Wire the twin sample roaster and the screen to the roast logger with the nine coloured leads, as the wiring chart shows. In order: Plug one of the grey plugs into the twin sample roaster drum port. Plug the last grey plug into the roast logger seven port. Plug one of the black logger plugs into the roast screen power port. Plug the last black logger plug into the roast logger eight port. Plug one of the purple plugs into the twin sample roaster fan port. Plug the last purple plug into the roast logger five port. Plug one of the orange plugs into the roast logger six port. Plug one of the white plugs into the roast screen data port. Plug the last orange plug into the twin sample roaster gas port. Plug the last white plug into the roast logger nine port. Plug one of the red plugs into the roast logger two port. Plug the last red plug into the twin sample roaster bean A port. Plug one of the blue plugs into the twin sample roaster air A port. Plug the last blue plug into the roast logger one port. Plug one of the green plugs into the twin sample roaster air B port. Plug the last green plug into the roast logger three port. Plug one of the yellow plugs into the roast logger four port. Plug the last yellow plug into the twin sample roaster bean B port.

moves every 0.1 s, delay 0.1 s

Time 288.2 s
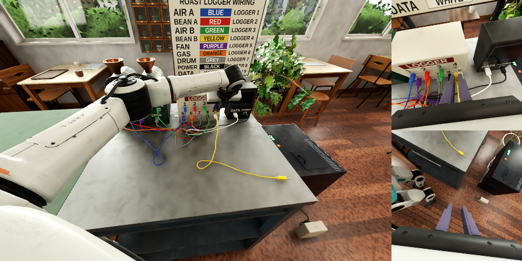C540 R615572252489597523589500545029e624541170 L524590401493579561599500511012e462537325 E523540

L499500507
L499500506
L500500504
L500499503
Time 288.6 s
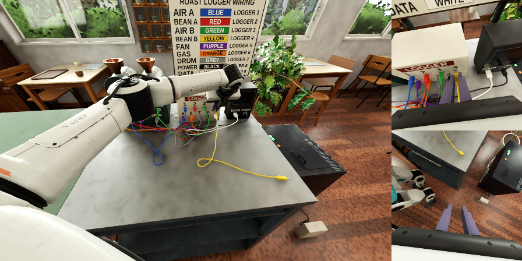C540 R615572252489597523589500545029e624541170 L524590403493579560599500511012e463537324 E523540

hold
hold
L499500507503500500500
L499501511504500500500
L499501512504500500500
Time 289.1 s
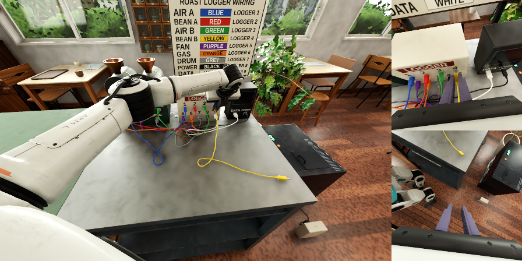C540 R615572252489597523589500545029e624541170 L524590404493579561599500511012e464537324 E523540

L498501514502500500500
L498500514499500500500
L499500510498500500500
L498502510506500500500
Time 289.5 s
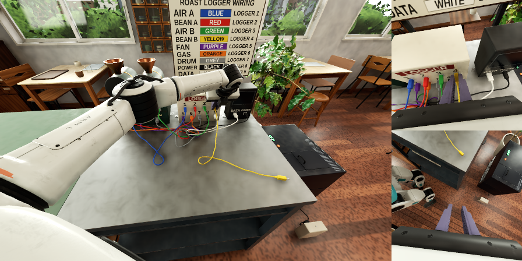C540 R615572252489597523589500545029e624541170 L524590407493580560599500511012e467538324 E523540

L498503510511501500500
L498502510506501500500
L499501510500500500500
L499501510500500500500
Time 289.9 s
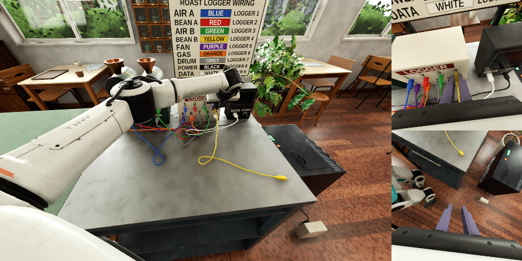C540 R615572252489597523589500545029e624541170 L524591406493576564599500511012e465538324 E523540

hold
hold
L499500504500500499500
L500499499499500499500
